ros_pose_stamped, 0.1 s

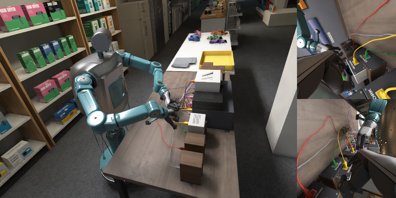R 627 -205 154, 60 -3 -80, -3 100 -6, 19, tips 17 24 107, 17 72 107, 7 44 74. L 614 -55 169, 93 -2 -37, 2 100 0, 11, tips 17 -28 107, 18 -64 108, 6 -44 74. Base. Camera 801 -970 830, -34 78 -52, 94 33 -12
right_pose: {position: {x: 0.6269, y: -0.2054, z: 0.1537}, orientation: {x: -0.021, y: 0.947, z: -0.022, w: 0.319}}
right_gripper: {position: 0.0187}
right_thumb: {thumb_x: 0.0170, thumb_y: 0.0240, thumb_z: 0.1066}
right_index: {index_x: 0.0167, index_y: 0.0717, index_z: 0.1072}
right_middle: {middle_x: 0.0066, middle_y: 0.0436, middle_z: 0.0736}
left_pose: {position: {x: 0.6144, y: -0.0554, z: 0.1691}, orientation: {x: 0.008, y: 0.827, z: -0.004, w: 0.562}}
left_gripper: {position: 0.0105}
left_thumb: {thumb_x: 0.0172, thumb_y: -0.0283, thumb_z: 0.1066}
left_index: {index_x: 0.0177, index_y: -0.0641, index_z: 0.1079}
left_middle: {middle_x: 0.0059, middle_y: -0.0437, middle_z: 0.0741}
base: {forward: 0.0000, left: 0.0000, turn_left: 0.000}

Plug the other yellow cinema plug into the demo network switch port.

right_pose: {position: {x: 0.6008, y: -0.2476, z: 0.1652}, orientation: {x: 0.051, y: 0.954, z: -0.039, w: 0.293}}
right_gripper: {position: 0.0181}
right_thumb: {thumb_x: 0.0166, thumb_y: 0.0239, thumb_z: 0.1061}
right_index: {index_x: 0.0165, index_y: 0.0705, index_z: 0.1077}
right_middle: {middle_x: 0.0066, middle_y: 0.0436, middle_z: 0.0746}
left_pose: {position: {x: 0.6044, y: -0.0110, z: 0.2119}, orientation: {x: -0.033, y: 0.848, z: 0.021, w: 0.528}}
left_gripper: {position: 0.0089}
left_thumb: {thumb_x: 0.0174, thumb_y: -0.0295, thumb_z: 0.1066}
left_index: {index_x: 0.0176, index_y: -0.0638, index_z: 0.1079}
left_middle: {middle_x: 0.0058, middle_y: -0.0437, middle_z: 0.0734}
base: {forward: -0.0001, left: 0.0000, turn_left: 0.000}
